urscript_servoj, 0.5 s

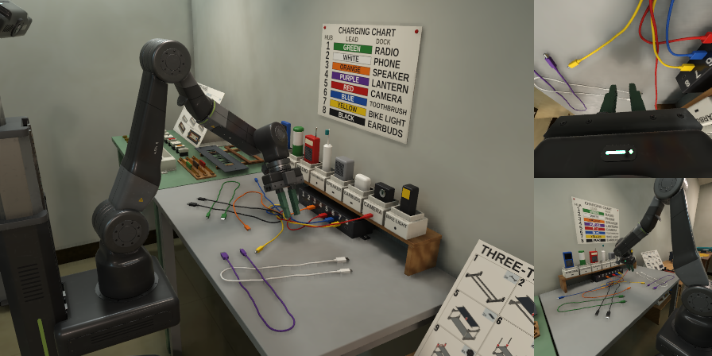R joints -7 27 99 -34 59 110, 512 -111 92, 5 -48 -88, 100 10 0, 22. Torso joints 325. Base. Camera -68 -1038 610, 44 82 -36, 88 -47 1
servoj([-0.1138, 0.4771, 1.7194, -0.5944, 1.0346, 1.9211])
rq_move(204)
set_torso([0.325])
set_base([0.000, 0.000, 0.0000])

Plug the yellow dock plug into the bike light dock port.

servoj([-0.0673, 0.5246, 1.6807, -0.4017, 1.2753, 2.4125])
set_base([0.000, 0.000, -0.0001])
